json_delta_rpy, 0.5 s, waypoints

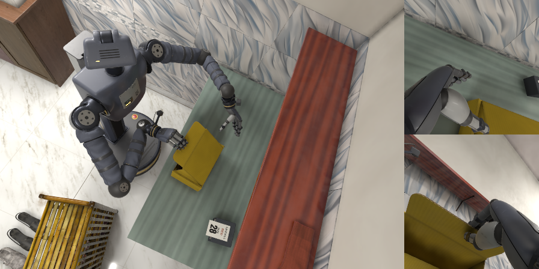R 454 -21 1064, 94 10 -32, 31 4 95, 0, tips 15 37 124, 20 50 126, 4 51 124, -13 51 122, -27 52 110. L 608 192 1011, 20 -78 -59, -78 -49 38, 96, tips 15 12 123, 21 -105 125, 4 -106 126, -13 -107 122, -27 -101 104. Base. Camera 557 -409 2190, -5 39 -92, 82 54 18

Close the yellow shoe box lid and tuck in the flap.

{"right": {"position": {"x": -3.6, "y": -0.5, "z": -6.5}, "rotation": {"roll": 0.4, "pitch": -2.5, "yaw": 0.0}, "thumb": {"thumb_x": 1.0, "thumb_y": 18.1, "thumb_z": -7.0}, "index": {"index_x": -0.5, "index_y": -10.7, "index_z": -3.9}, "middle": {"middle_x": 0.2, "middle_y": -2.0, "middle_z": -0.9}, "ring": {"ring_x": 0.9, "ring_y": -1.3, "ring_z": -0.5}, "little": {"little_x": 1.8, "little_y": -2.2, "little_z": -1.0}}, "left": {"position": {"x": 26.7, "y": -63.7, "z": -7.5}, "rotation": {"roll": -1.1, "pitch": 13.1, "yaw": -18.0}, "thumb": {"thumb_x": 0.1, "thumb_y": 0.1, "thumb_z": 0.0}, "index": {"index_x": -0.1, "index_y": 0.4, "index_z": 0.6}, "middle": {"middle_x": 0.1, "middle_y": -0.2, "middle_z": 0.0}, "little": {"little_x": -0.8, "little_y": -3.0, "little_z": -2.2}}, "base": {"forward": -0.4, "left": 0.0, "turn_left": 0.0}}
